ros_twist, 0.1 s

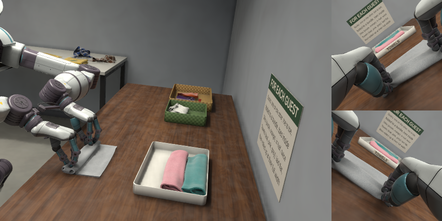R 726 -298 833, 31 -1 -95, 95 4 30, 0, tips 22 46 154, 30 65 156, 6 64 155. L 733 -120 833, 30 -1 -95, -95 10 -30, 1, tips 21 -41 155, 30 -62 154, 5 -63 155. Base. Camera 1151 -1237 1402, -10 94 -33, 99 14 9

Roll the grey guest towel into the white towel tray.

right_twist: {linear: {x: 0.009, y: -0.004, z: 0.026}, angular: {x: 0.02, y: 0.38, z: 0.00}}
right_gripper: {position: 0.000}
right_thumb: {thumb_x: 0.000, thumb_y: 0.000, thumb_z: 0.000}
right_index: {index_x: 0.000, index_y: 0.000, index_z: 0.000}
right_middle: {middle_x: 0.000, middle_y: 0.000, middle_z: 0.000}
left_twist: {linear: {x: 0.012, y: 0.003, z: 0.025}, angular: {x: 0.02, y: 0.38, z: -0.01}}
left_gripper: {position: 0.000}
left_thumb: {thumb_x: 0.000, thumb_y: 0.000, thumb_z: 0.000}
left_index: {index_x: 0.000, index_y: 0.000, index_z: 0.000}
left_middle: {middle_x: 0.000, middle_y: 0.000, middle_z: 0.000}
cmd_vel: {linear: {x: 0.000, y: 0.000}, angular: {z: 0.00}}
